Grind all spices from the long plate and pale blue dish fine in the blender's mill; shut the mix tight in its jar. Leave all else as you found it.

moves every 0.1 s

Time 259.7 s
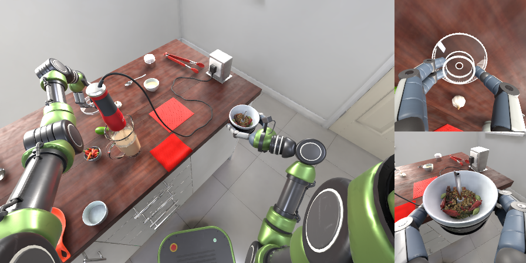C557 R543634349464535586592500539099t500443645i512559647m488558647e547655239 L368663404500600500509500600047t500531645i512467647m488468646e405604309 E491556

hold
hold
hold
L500485499
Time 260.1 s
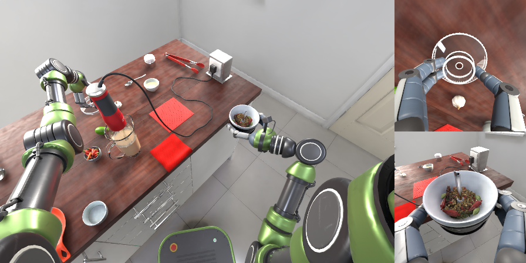C557 R543634349464535586592500539099t500443645i512559647m488558647e547655239 L368663404500600500509500600047t500531645i512467647m488468646e405604309 E491556

L500469499
L500453499
L501445498
L501439498
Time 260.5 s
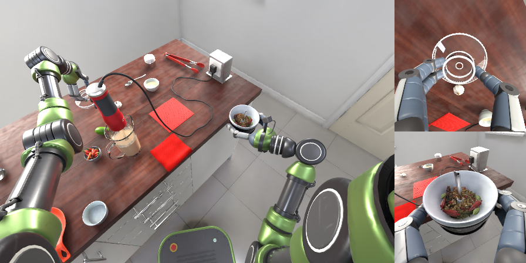C557 R543634349464535586592500539099t500443645i512559647m488558647e547655239 L368649404500600500509500600047t500531645i512467647m488468646e405603309 E491556

L501438498
L501453498t500476493i500524493m500523494
L501473498
hold
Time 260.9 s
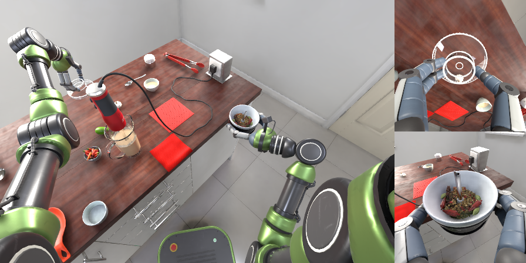C557 R543634349464535586592500539099t500443645i512559647m488558647e547655239 L368635404500600500509500600047t500532645i512467646m488468647e404599311 E491556

L501496499
hold
hold
B499500501
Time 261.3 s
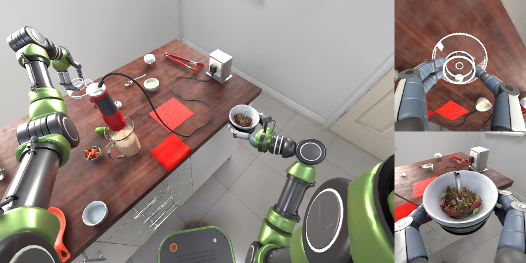C557 R543634349464535586592500539099t500443645i512559647m488558647e547655239 L368635404500600500509500600047t500532645i512467646m488468647e404599311 E491556

B493501507
B482502517
B469504528
B458505539
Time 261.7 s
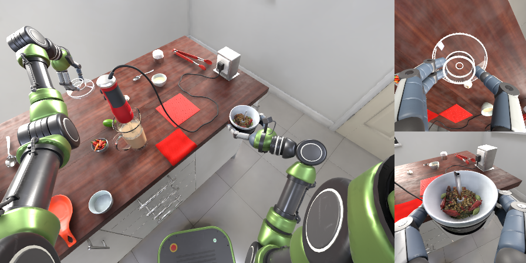C557 R542636349464536586592500539099t500443645i512559647m488558647e546656237 L367637404500600499509501600047t500532645i512467646m488468647e403601309 E491556

B448506548
B441506554
B437506559
B435505562
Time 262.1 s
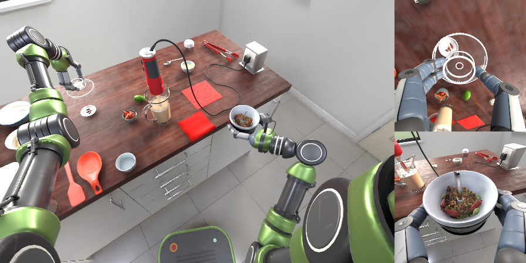C556 R541634347463535586592500540099t500443645i512559647m488558647e548656239 L365635399500600500507500600047t500532645i512467646m488468647e406600313 E491556

B434505562
B436505559
B442505555
B449505548
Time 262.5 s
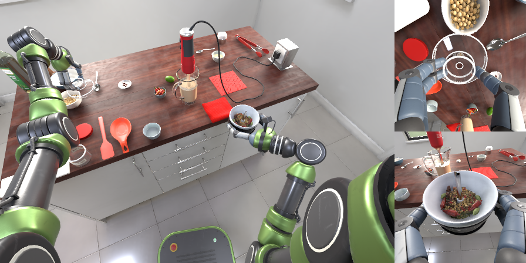C557 R541635349462535586591500540099t500443645i512559647m488558647e548657241 L364636400500600500507500600047t500532645i512467646m488468647e404600313 E491556

B458505540
B469504530
B481502519
hold
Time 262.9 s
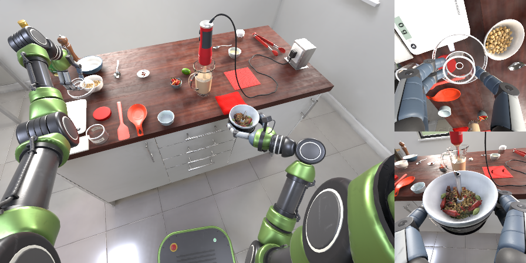C555 R544636352464535587592500538099t500443645i512559647m488558647e549658243 L369637407500600501509499600047t500532645i512467646m488468647e406601316 E491556

hold
hold
hold
hold
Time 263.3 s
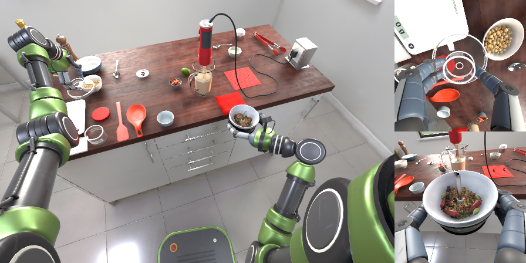C556 R546630353463535586592500539099t500443645i512559647m488558647e551651242 L370631407500600500508500600047t500532645i512467646m488468647e407594313 E491556

hold
hold
hold
hold
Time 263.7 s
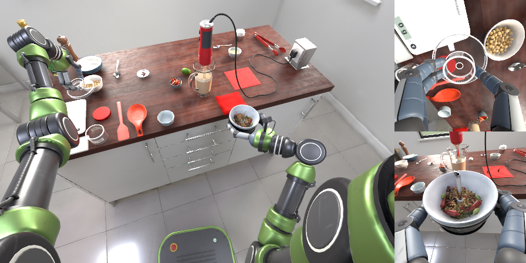C556 R540638352463535586592500539099t500443645i512559647m488558647e545659242 L365639406500600500508500600047t500532645i512467646m488468647e402603314 E491556

hold
hold
L521496490500503500500
L541494483500506500500
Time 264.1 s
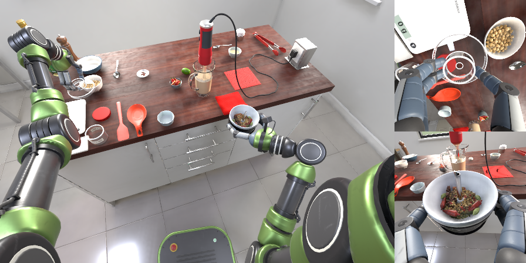C556 R546630353463535586592500539099t500443645i512559647m488558647e551651243 L373631406500600500509500600047t500532645i512467646m488468647e408596314 E491556

R501499498 L559492478500508500500
L564491476500509500500
L567491475500510500500
R498500501 L566492475499510500500
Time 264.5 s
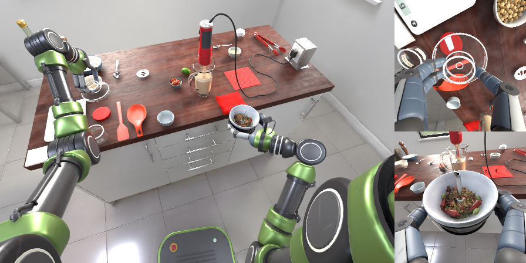C556 R546630353463535586592500539099t500443645i512559647m488558647e551651243 L393628399500600501520499598047t500532645i512467646m488468647e417610310 E491556

R484507513500503500500 L566492475499510500500
R469514528500506500500 L566493477499509499500
R456520539500508500500 L566493479500510499500
R451522544501508500500 L566495482500510499500
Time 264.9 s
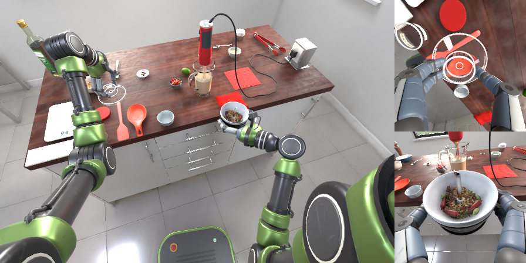C556 R537634362469536588594500534099t500443645i512559647m488558647e553651242 L414626392500600501530500595047t500532645i512467646m488468647e427618306 E491556

R449523545501508500500 L566496485500510500500
R448523545501509500500 L566497487499510500500
R448523545500509500500 L566498490499510500500
R447523545500509500500 L566500494499510500500
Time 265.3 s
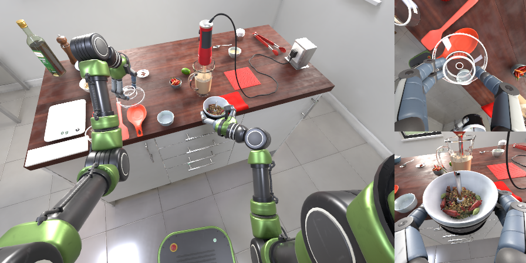C556 R520642377478535591597500524099t500443645i512559647m488558647e556652248 L436626389499600500540500591047t500532645i512467646m488468647e437623305 E491556

R447522546501508500500 L566502497500510499500
R448522545501508500500 L566503501500510499500
R451523542501508500500 L566504504500510499500
R457526537500507500500 L566506508500510500500
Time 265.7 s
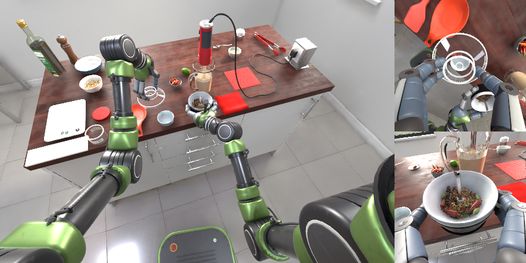C556 R506649390485535593599499516099t500443645i512559647m488558647e554652261 L454627389500600500549500587047t500532645i512467646m488468647e446623305 E491556

R469530526500505500500 L566507511500511500500
R482533514 L566508513500511500500
R492529505 L567509515500511500500
R498521501 L567509515500511499500
